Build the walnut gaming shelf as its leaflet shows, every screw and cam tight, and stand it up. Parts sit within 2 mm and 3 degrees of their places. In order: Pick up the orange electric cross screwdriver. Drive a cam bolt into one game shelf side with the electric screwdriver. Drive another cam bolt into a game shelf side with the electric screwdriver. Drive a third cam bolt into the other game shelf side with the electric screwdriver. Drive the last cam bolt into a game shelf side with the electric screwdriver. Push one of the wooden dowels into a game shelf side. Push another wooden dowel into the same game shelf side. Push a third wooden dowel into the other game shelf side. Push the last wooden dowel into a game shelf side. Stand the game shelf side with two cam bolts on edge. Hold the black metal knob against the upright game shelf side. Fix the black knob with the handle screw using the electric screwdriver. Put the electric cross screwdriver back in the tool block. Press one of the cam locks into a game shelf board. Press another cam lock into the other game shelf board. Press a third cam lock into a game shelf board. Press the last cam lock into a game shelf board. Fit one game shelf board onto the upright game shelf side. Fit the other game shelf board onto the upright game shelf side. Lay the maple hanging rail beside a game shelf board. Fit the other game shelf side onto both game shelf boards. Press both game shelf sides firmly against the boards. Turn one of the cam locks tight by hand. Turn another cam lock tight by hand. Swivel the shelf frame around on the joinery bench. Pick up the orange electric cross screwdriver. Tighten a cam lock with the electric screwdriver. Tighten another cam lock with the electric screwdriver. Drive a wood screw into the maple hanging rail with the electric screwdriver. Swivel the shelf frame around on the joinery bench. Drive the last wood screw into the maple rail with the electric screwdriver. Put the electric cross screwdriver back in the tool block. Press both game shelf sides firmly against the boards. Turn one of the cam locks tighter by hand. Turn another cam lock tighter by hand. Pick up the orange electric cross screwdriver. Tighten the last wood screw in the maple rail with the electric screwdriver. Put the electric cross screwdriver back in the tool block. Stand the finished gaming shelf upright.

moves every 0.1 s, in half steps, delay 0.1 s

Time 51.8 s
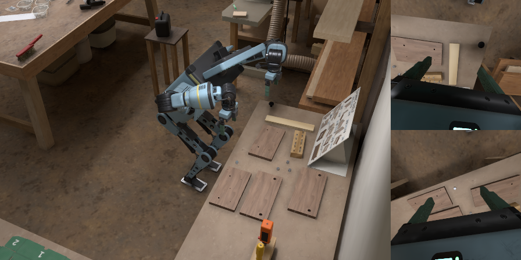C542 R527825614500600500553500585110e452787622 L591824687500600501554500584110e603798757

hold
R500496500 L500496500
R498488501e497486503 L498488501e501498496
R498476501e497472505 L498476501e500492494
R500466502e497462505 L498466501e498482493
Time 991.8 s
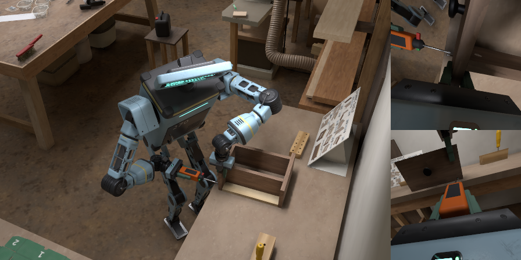C542 R478878584591499458458500409042e386850549 L515859564499600500592500460018e575780607

R478498507
R484496500
R488496497
R493496496
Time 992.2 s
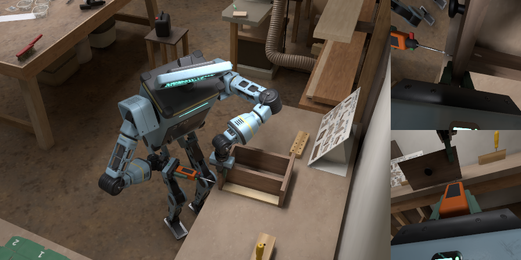C542 R473877585591499458458500409042e383849550 L515859564499600500591501460018e575780608

hold
hold
hold
R489496493500500502500
R478492480e482472483
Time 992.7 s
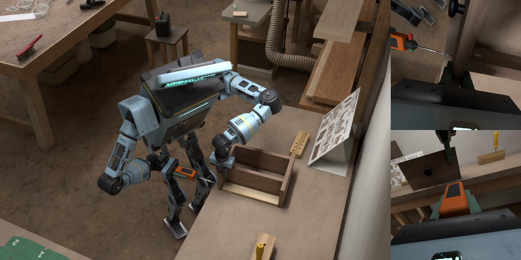C542 R473877585591499458458500409042e381848549 L515859564499600500591501460018e575780608

R471488458e472454470
R470484437500500500500e463438466
R473482427e460432469
R477482426e463432474
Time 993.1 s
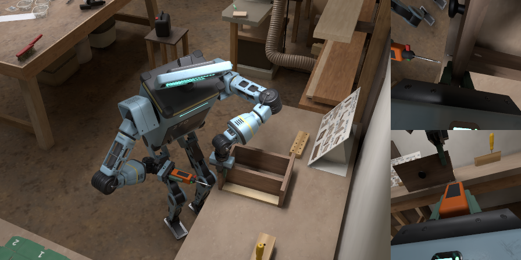C542 R467875576591501458458500409042e376839545 L515859564499600500591501459018e575780608

R494486433
R513490439
R530492448
R535494457
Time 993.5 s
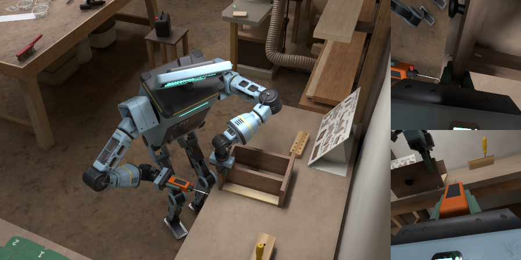C542 R466872561590501457457500410042e371828540 L515859564499600500591501459018e575780608

R530496470
R517498482
R506498491
hold
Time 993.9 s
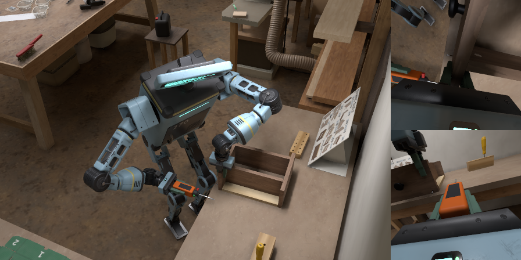C542 R472872554590501457457500410042e373827538 L515859564499600500591501459018e575780608

hold
hold
R488500514 L498500500
R475500527e493500504 L499500498
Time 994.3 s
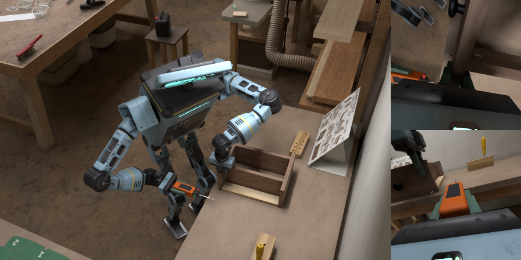C542 R471872555590501457457500410042e373827538 L515859564499600500591501459018e575780608

R462502544e492504508
R461506556 L497500497
R479510567
R500514574
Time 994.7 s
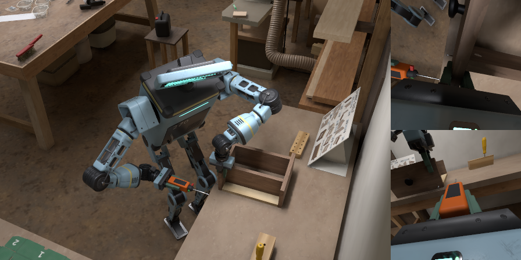C542 R464873567590501457457500410042e372831541 L515859564499600500591501459018e575780607

R516516576
R523516574
R526514554
R525510533e530536512
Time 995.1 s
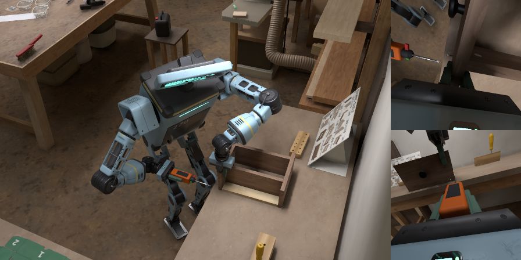C542 R469876582590501457457500410042e379844548 L515859564499600500591501459018e575780607

R521506515
R515504506
hold
hold
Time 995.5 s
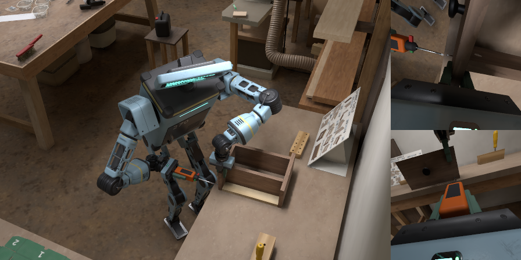C542 R472877584591501458458500409042e382847548 L515859564499600500591501459018e575780607

hold
R502498500
R504498499
R504498499
R504498499
hold
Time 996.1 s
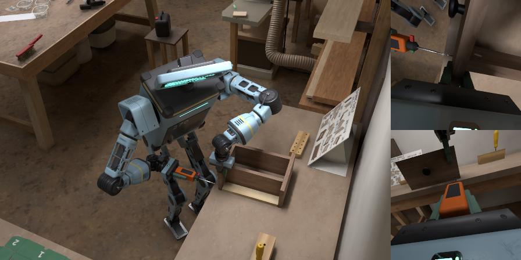C542 R473877584591501458458500409042e382848548 L515859564499600500591501459018e575780607

hold
R500498498
R502498499
R504498499
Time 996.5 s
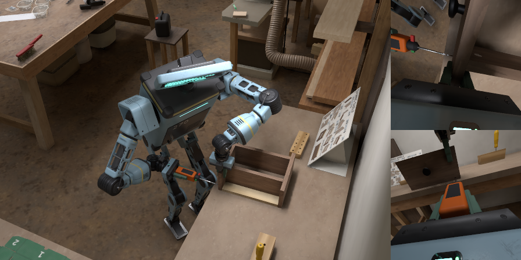C542 R473877584591501458458500409042e383848548 L515859564499600500591501459018e575780607

R505498497
R505500497
R503500497
hold
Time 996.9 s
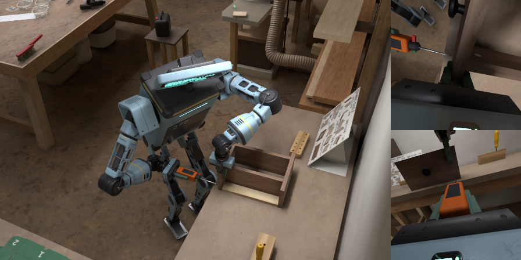C542 R474877583591501458458500409042e383848548 L515859564499600500591501459018e575780607

R503498497
R502498499
hold
hold
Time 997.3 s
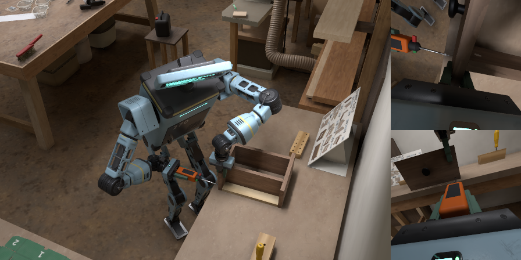C542 R475877583591501458458500409042e383848548 L515859564499600500591501459018e575780607

hold
R500498500
R500498502
hold
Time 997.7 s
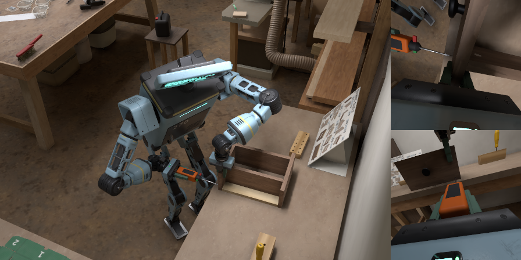C542 R475877583591501458458500409042e383848548 L515859564499600500591501459018e575780607

R499498504
hold
R500498502
hold
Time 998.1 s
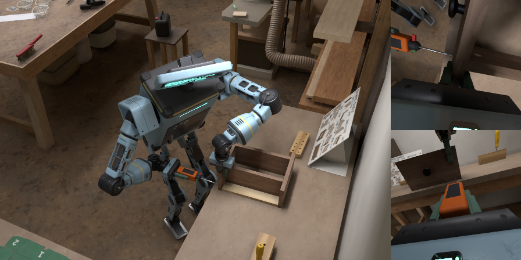C542 R475877584591501458458500409042e384848549 L515859564499600500591501459018e575780607

hold
R502498500
R502498499
R503498497
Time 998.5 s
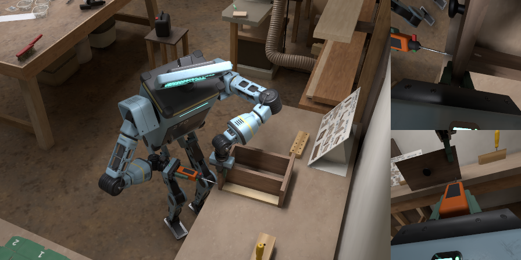C542 R475877584591501458458500409042e384849549 L515859564499600500591501459018e575780607

R505498497500498500500
hold
hold
hold
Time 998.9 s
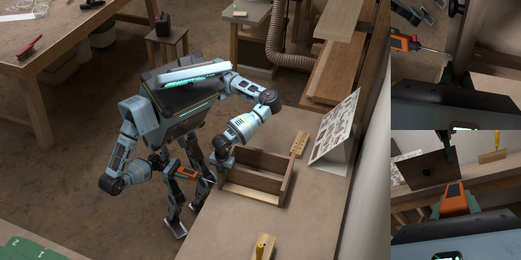C542 R475877584591501458458500409042e384848549 L515859564499600500591501459018e575780607

hold
hold
R507500498
L494500499
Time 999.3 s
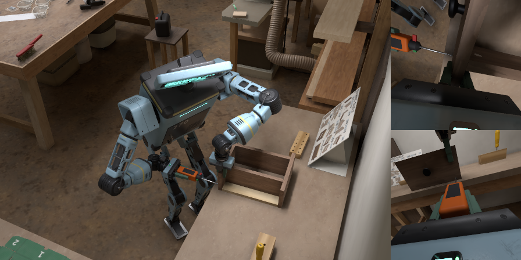C542 R475877584591501458458500409042e384848549 L515859564499600500591501459018e575780607

R512498495 L492500500
L489500501
R514496493 L487500501
R516496494
